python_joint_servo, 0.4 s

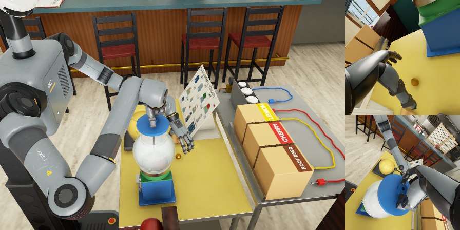R joints 43 55 -30 128 91 -79 -15, 458 -61 452, -1 0 -100, 10 100 0, 14, tips 17 24 108, 26 66 109, 6 45 64, -14 43 56. L joints 22 36 -41 83 59 -44 -27, 571 159 101, 1 -1 -100, -61 79 -1, 96, tips 17 23 116, 30 -116 118, 6 -118 118, -19 -117 116. Torso joints 873. Base. Camera 482 -806 1077, 5 78 -63, 100 -6 1
right.servo_j([0.742, 0.962, -0.517, 2.228, 1.585, -1.377, -0.264])
right.gripper.move(0.014)
right.move_thumb(0.017, 0.024, 0.108)
right.move_index(0.026, 0.066, 0.109)
right.move_middle(0.006, 0.045, 0.064)
right.move_ring(-0.014, 0.043, 0.056)
left.servo_j([0.384, 0.632, -0.721, 1.446, 1.030, -0.762, -0.473])
left.gripper.move(0.096)
left.move_thumb(0.017, 0.023, 0.116)
left.move_index(0.030, -0.116, 0.118)
left.move_middle(0.006, -0.118, 0.118)
left.move_ring(-0.019, -0.117, 0.116)
torso.move(0.873)
base.move(0.000, 0.000, 0.000)

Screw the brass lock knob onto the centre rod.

right.servo_j([0.745, 0.909, -0.598, 2.215, 1.509, -1.343, -0.263])
right.gripper.move(0.000)
right.move_thumb(0.021, 0.045, 0.100)
right.move_index(0.024, 0.045, 0.095)
right.move_middle(0.006, 0.045, 0.063)
right.move_ring(-0.013, 0.042, 0.057)
left.servo_j([0.381, 0.634, -0.720, 1.451, 1.025, -0.761, -0.468])
left.move_thumb(0.017, 0.024, 0.116)
left.move_index(0.031, -0.116, 0.118)
